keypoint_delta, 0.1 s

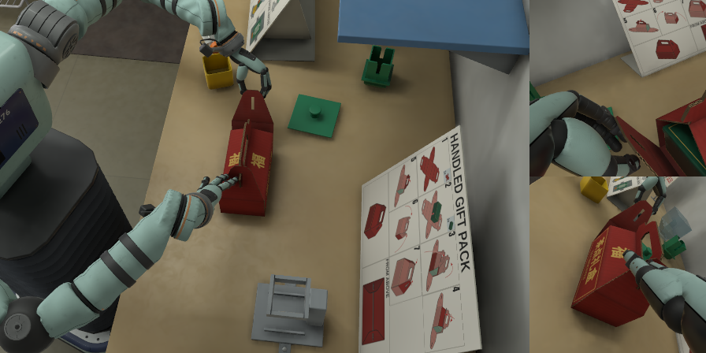R -129 970 488, 0 100 0, 47 0 88, 24, tips 47 87 62, 22 120 81, 4 127 89. L -47 968 791, -5 87 -50, -100 0 10, 14, tips 13 -26 104, 18 -53 105, 3 -53 105. Base. Camera 1090, -2 86 51, 100 2 0

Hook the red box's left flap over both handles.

R500500500498499496502499504t499500500i500500500m500502496 L497496476496499500505499499t500499500i499500500m500500500 B500500500
